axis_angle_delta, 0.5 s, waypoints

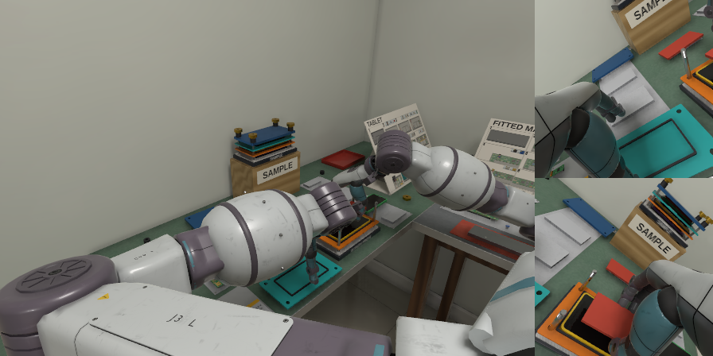R 628 -319 949, 0 -9 -100, 100 1 0, 50, tips 22 23 153, 33 93 155, 9 93 154. L 600 -62 917, 1 0 -100, -100 -1 -1, 118, tips 22 11 153, 34 -126 155, 9 -127 155. Base. Camera 151 390 1466, 69 -58 -44, -65 -76 -3

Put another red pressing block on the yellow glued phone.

right position: 0.0 0.0 -1.5; rotation: 0.38 -0.64 0.67 0.1; gripper: 3.6; thumb: 0.1 1.8 -0.3; index: -0.1 -0.8 -0.1; middle: 0.0 -0.9 -0.2
left position: -0.1 -0.3 -0.4; gripper: 11.8; thumb: 0.0 0.0 0.1; index: 0.0 0.0 0.0; middle: 0.0 0.0 0.0
base: 0.0 0.0 0.0
